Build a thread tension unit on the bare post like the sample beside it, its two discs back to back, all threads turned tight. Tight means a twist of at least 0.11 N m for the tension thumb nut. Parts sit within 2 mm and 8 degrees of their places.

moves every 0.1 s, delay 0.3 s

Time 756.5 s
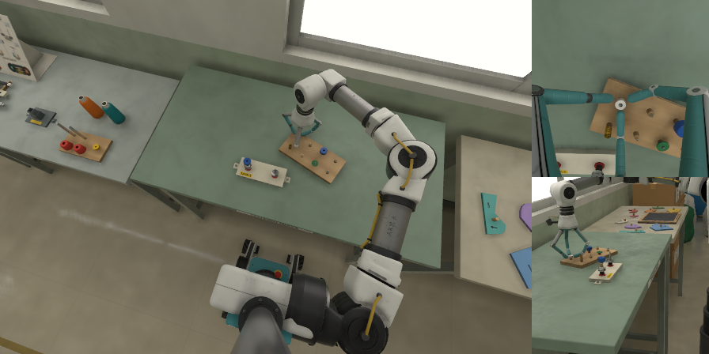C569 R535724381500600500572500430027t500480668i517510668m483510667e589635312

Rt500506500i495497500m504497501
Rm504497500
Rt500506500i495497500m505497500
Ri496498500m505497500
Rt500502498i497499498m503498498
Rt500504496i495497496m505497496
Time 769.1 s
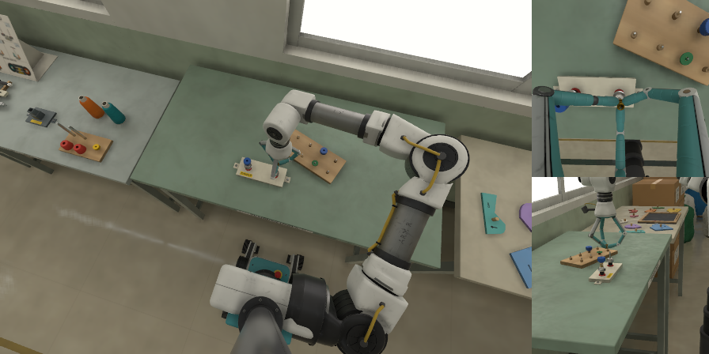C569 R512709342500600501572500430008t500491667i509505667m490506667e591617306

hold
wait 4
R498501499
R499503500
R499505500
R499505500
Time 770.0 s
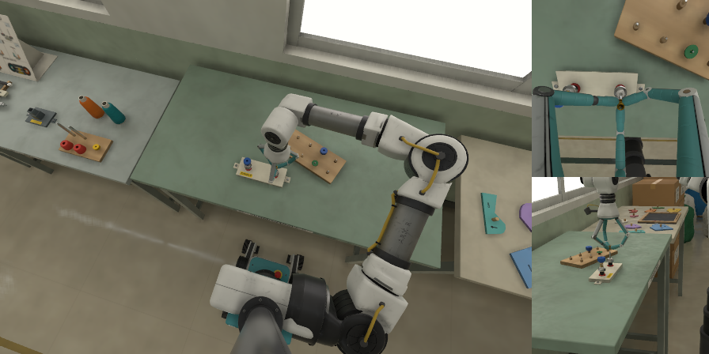C569 R511710340500600500572500430008t500491667i509505667m490506667e590617306

R499506499
R498506499
R498509499t500503499i495498498m505497497
R498512499
R499514499
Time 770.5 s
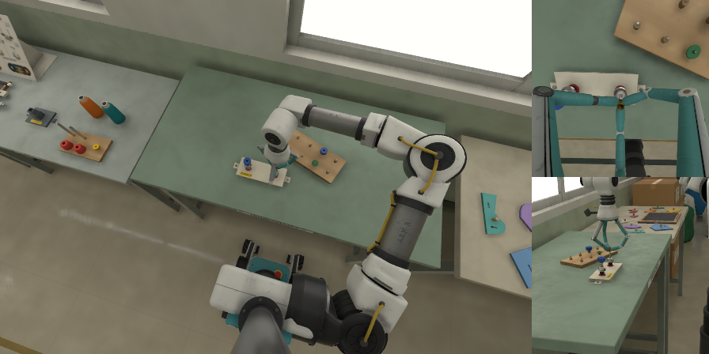C569 R511712340500600500572500430008t500491667i509505667m490506667e590618306

R499514499
R499511499
R499508499t500502499i496499498m504498498
Rt500501499i499499499m501499499
R499501500t500499500i501500500m499500500
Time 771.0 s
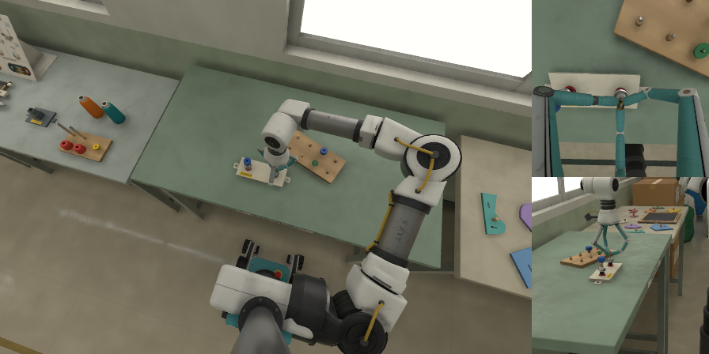C569 R511716340500600500572500430008t500490667i509505667m490506667e590620307

Rt500499500i501501500m499501500
Rt500498500i502501500m499501500
Rt500497500i502501500m498501500
Rt500494500i505503500m495503500
Rt500492500i506503500m494503500
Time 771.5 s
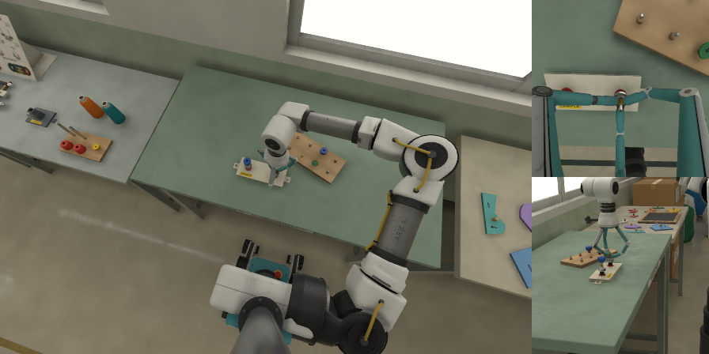C569 R511718340500600500572500430011t500489667i510506667m489506667e590621308

Rt500494500i505503500
Rm498501500
hold
hold
R499492499
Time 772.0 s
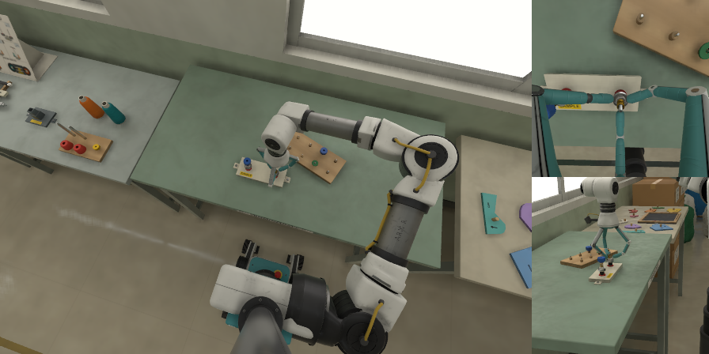C569 R511718340500600500572500430027t500480667i517510668m483510667e590621308

R502484500500499500500t500497500i503501500m498502500
R512474505500494500500t500496500i504502500m496503500
R525470512500487500500t500496500
R541474520500471500500m498501500
R554481526500455500500e539511481
R561492529500441500500e539518482
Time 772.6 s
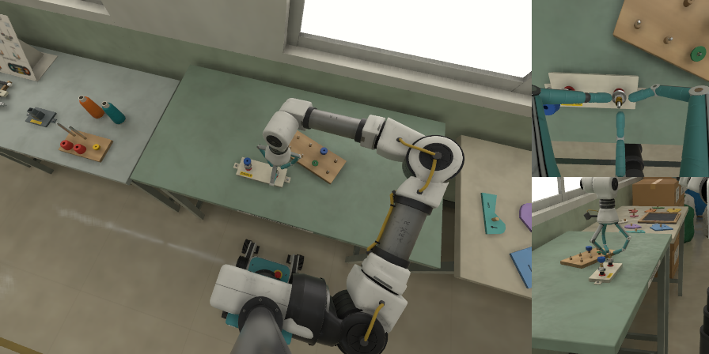C569 R513714341500600500574500432034t500477667i520511668m480512667e591620306

R564501530500434500500e536521483
R563508529500430500500
R562512529500430500500
R560516528501432499500
R557518527501437499500
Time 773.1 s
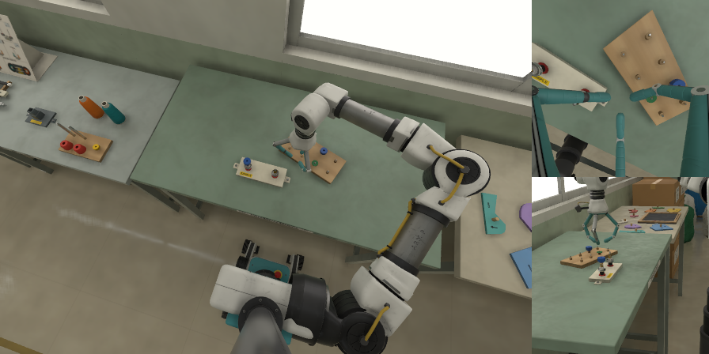C569 R534709351499600500599501489036t500476667i521512668m479512667e604623300

R546518522501451499500
R534516516500466499500
R520511510500481499500
R509507504
hold
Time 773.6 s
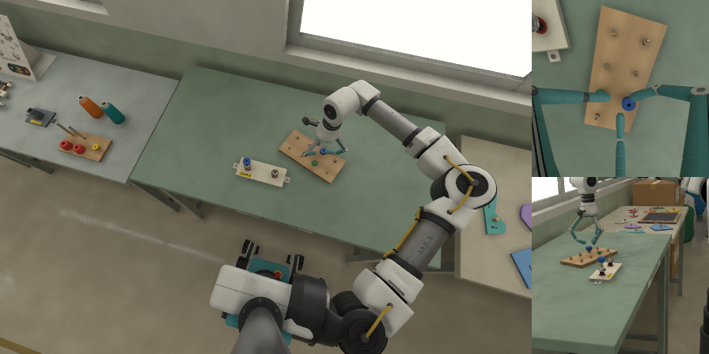C569 R555715361499600500576501565036t500476667i521512668m479512667e613633295

R500501500
hold
hold
hold
R498503498
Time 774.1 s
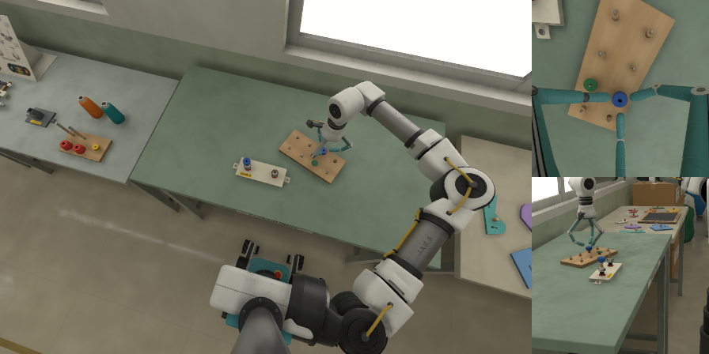C569 R559718363500600500568500573036t500476667i521512668m479512667e614635295

R498507498
R498512498e501505500
R498513499e500505501
R498510499
R498506499
hold
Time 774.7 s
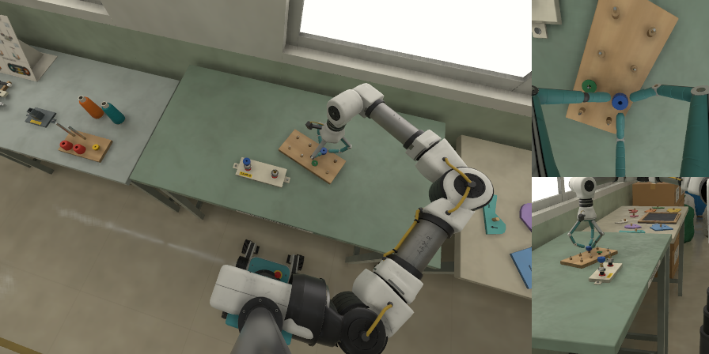C569 R559720363500600500568500573036t500476667i521512668m479512667e615636295

R499501499
hold
Rt500505500i495497500m504498500
hold
Rt500505500m504498500
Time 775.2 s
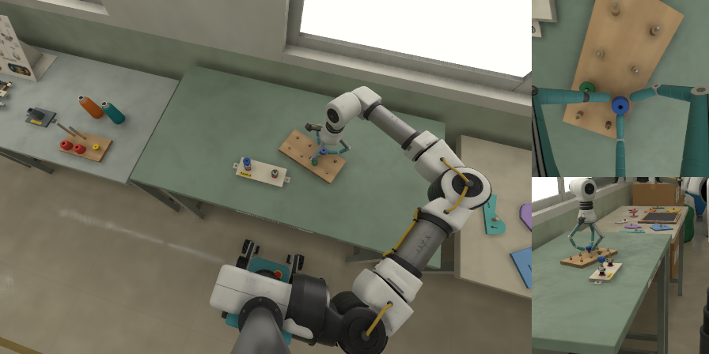C569 R559723363500600500568500573036t500476667i521512668m479512667e614637295

Rt500505500i496498500m504497500
Rt500501500i499499500m501499500
Rt500502498i496498497m503498498
Rt500504496i493496495m506497496
Rt500506496i492496495m508496495
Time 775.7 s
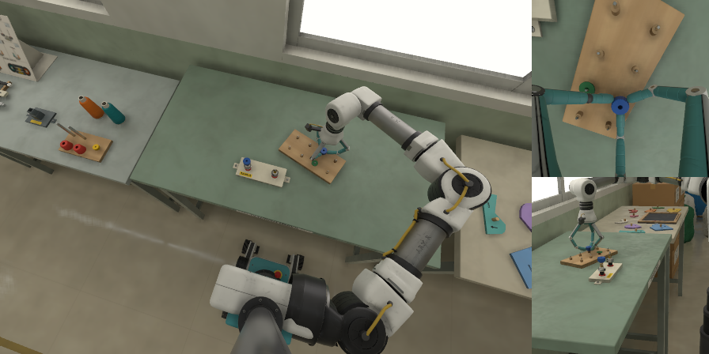C569 R559723363500600500568500573025t500482668i516509668m483510668e615637295

Ri493496497
Rt500505498m507496497
hold
hold
R498492499
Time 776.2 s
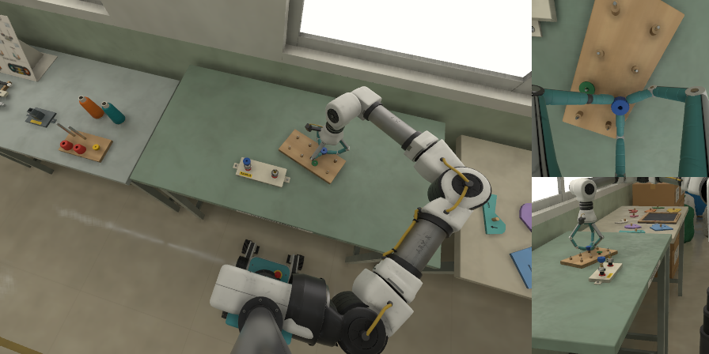C569 R559723363500600500568500573024t500482666i515508667m483509666e614637295

R496485498501499500500
R486477493501495500500
R473473487501488500500
R458473480500474500500
R446475474500459500500
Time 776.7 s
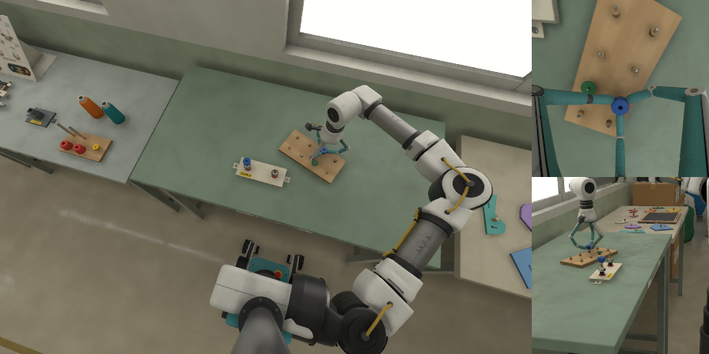C569 R558721363500600500568500574024t500482666i515508667m483509667e614636295

R439479470500447500500e481491514
R435483468500439500500e478493516
R434486468499435500500e473494519
R435489468499433500500
R437492469500436500500t500504499m508497497
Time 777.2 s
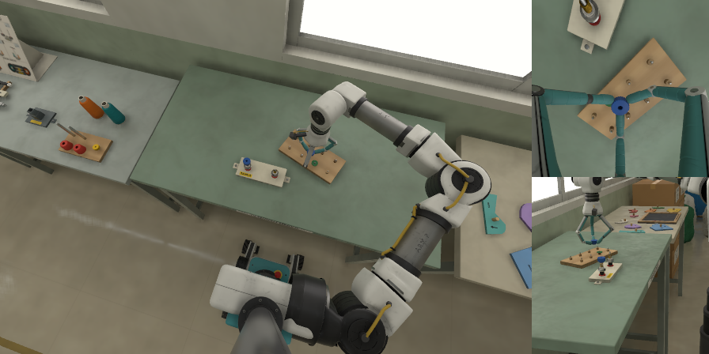C569 R541712355500600501530499595024t500482666i515508667m483509667e611632297

R441495470500441500500
R451499476500454500500
R463501482500468500500
R477503489500482500500
R488502494
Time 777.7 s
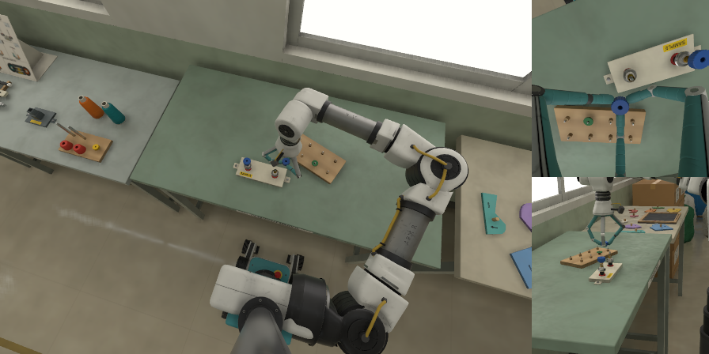C569 R518708343500600500449500586024t500482667i515508667m484510667e600630305

R495502497
hold
hold
hold
hold
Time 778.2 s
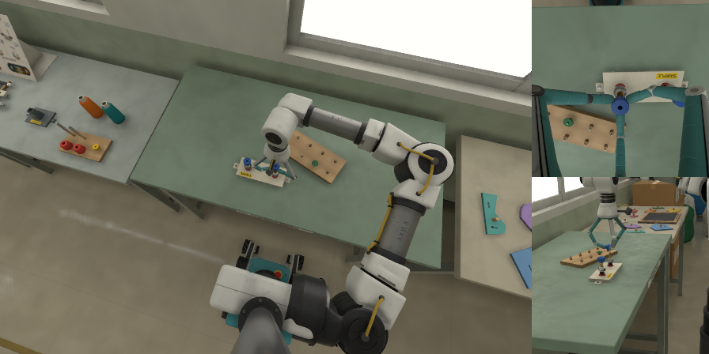C569 R511709340500600500432500573024t500482667i516508667m484510667e594631309

hold
Ri492498497
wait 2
R499501498
R498503497
R498504497
R498505498
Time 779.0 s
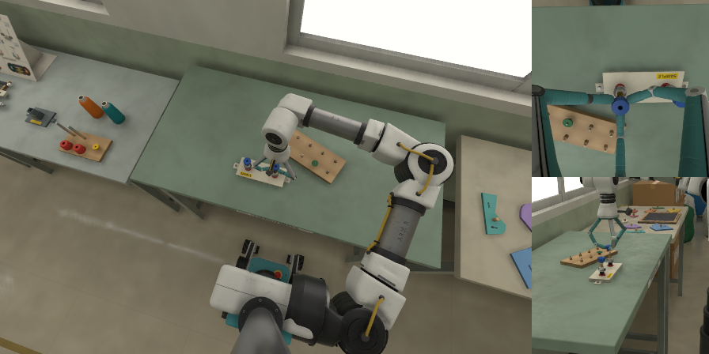C569 R511710339500600500432500573024t500482667i515509667m483510667e594632309

R498505499
R499505499
R499504499
R499503499500504500500
R499501499500524500500e500496499
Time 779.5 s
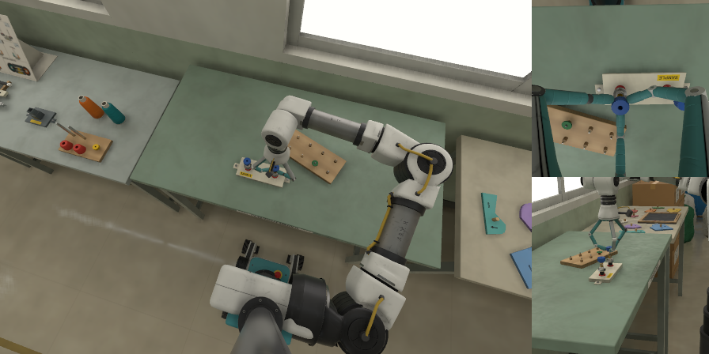C569 R511711339500600500432500573024t500482667i515509667m483510667e594633309

R499500499500548500500
R499500499500567500500
R499500500500576500500e499489498
R499500500500580500500
R499500499500582500500e498486497
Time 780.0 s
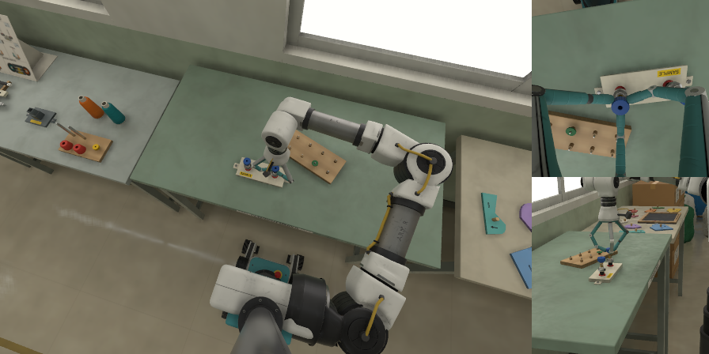C569 R511713339500600500447500585024t500482667i515509667m484510667e594632309

R500500499500582500500
R500500499500583500500
R500500498500583500500e498485496
R500500498500583501500
R500500498500582500500
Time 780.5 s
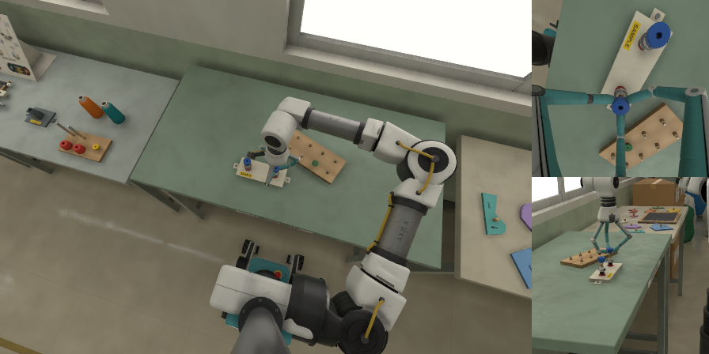C569 R511713339500600500545500589024t500483667i515509667m484510667e593627308

R500500498500582500500e498483495
R499500498500582500500
R499500498500583500500
R499500497500583500500e493481495
R499500497500583500500
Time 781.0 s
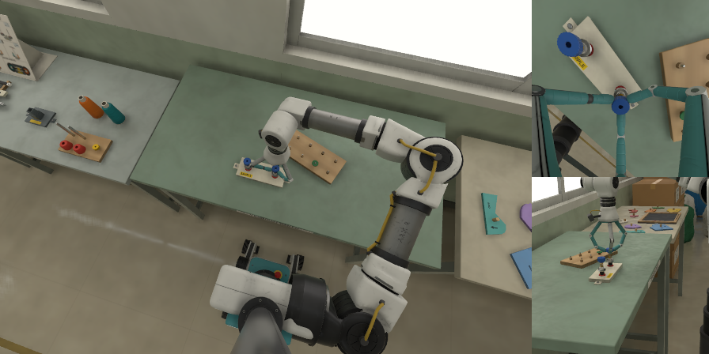C569 R511713339500600500600500502024t500482667i516509667m485510666e592621306

R499500497500582500500
R498500497500582500500
R498500498500582500500e490477493
R498500498500582500500
R498499498500583500500
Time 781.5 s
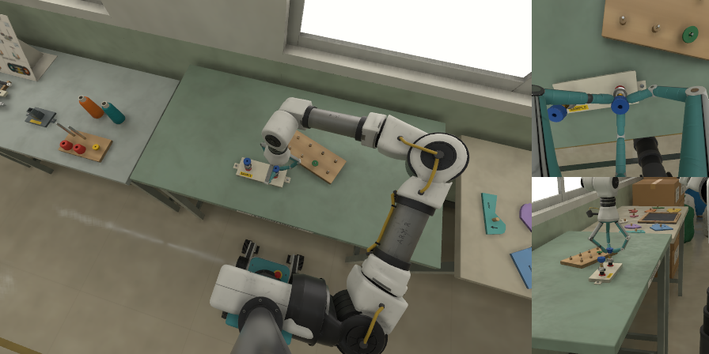C569 R511713339500600500548500412024t500482667i516509667m485510666e589613304

R498500498500583500500
R498500498500583500500
R498500498500582500500e480474491
R498500498500582500500
R498500499500578500500t500504498i494498497m504497497
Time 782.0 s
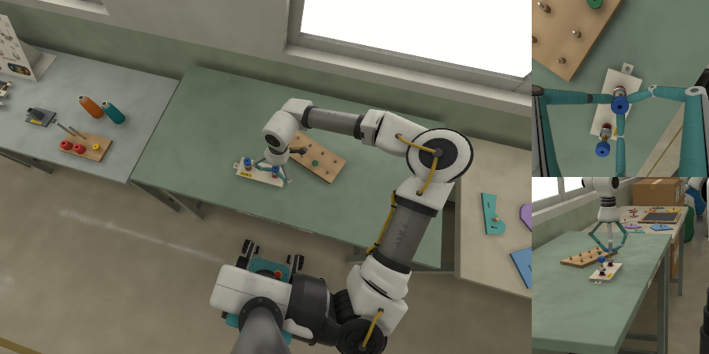C569 R511713339499600500444500417024t500482667i516509667m485510667e584605302

R498499499500559500500t500501499i498499499m502499499
R499499499500536500500t500499500i501500500m500501500
Rt500499500i501501500m500501500
Rt500498500i502501500m499501500
Rt500497500i502502500m498501500
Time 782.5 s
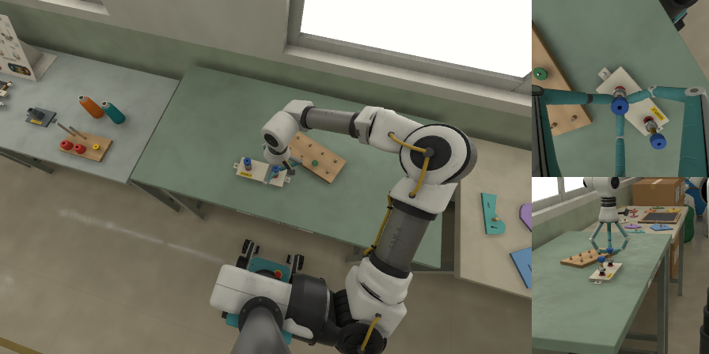C569 R511713339500600500400500505024t500481667i515509667m483509666e576595298

Rt500497500i502502500m498501500
Rt500499500
Ri502501500
R499499499500496500500t500500501
R498499499500477500500
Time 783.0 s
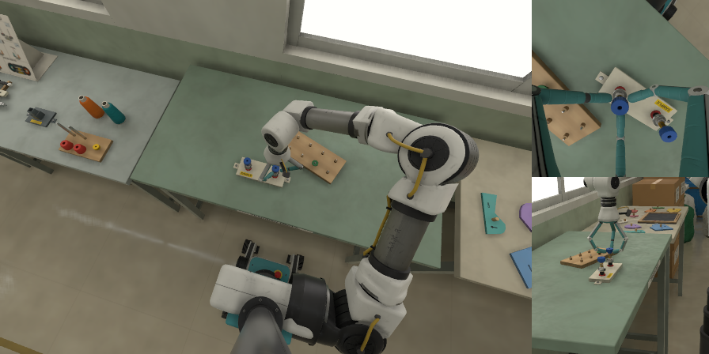C569 R511713339500600500402500519032t500477667i519511667m481512667e575594298

R498499499500454500500
R499499500500435499500m499500501
R499500500500425499500
R499499500500421499500e519526510
R499499500500420500500
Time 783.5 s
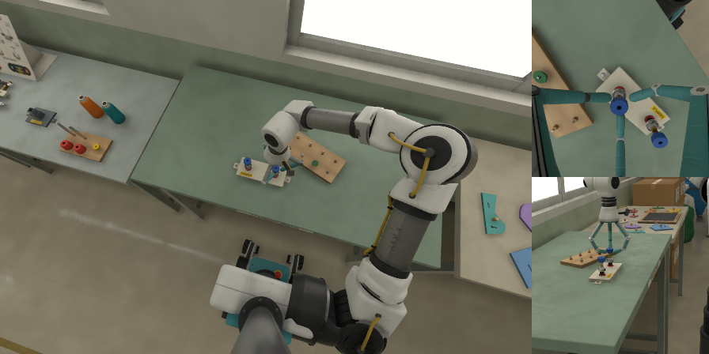C569 R511713339499600500400499493033t500477668i520511667m481512667e577595299

R499499499500420500500
R499499499500420500500
R499499499501419500500e514524507
R499499499501419500500
R499499499501419500500
